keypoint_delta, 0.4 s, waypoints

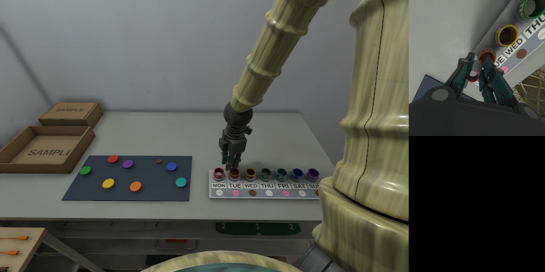R 99 556 460, -1 100 0, 34 0 -94, 21. Base. Head -24 42. Camera 638, 0 67 74, 100 0 0

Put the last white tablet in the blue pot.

R646501491496500492505500506 B500500500 E501500
